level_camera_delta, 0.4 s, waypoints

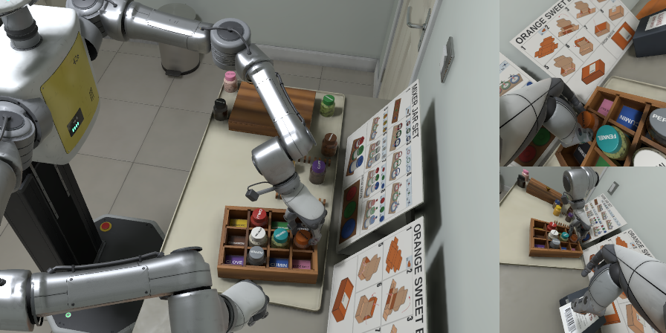R -16 905 392, -1 100 0, 70 1 72, 32, tips 13 17 134, 16 84 135, 7 47 80, -11 44 72. L 136 1024 655, 3 100 -2, -81 4 58, 20, tips 14 -24 134, 16 -73 135, 7 -48 68, -11 -47 60. Base. Camera 1099, 0 76 65, 100 0 0

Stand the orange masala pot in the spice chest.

R500500500500500500499t500500500i500500500m500500499r500500500 L501484502500500500511t499508500i501489500m500501505r500502504 B500500500
